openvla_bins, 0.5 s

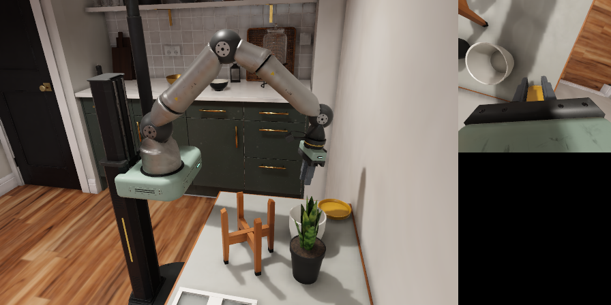R 261 90 1043, -12 92 39, -17 -40 90, 27. Base. Camera 677, -4 -91 -42

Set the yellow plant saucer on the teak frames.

184 141 185 113 77 68 63 128 128 128
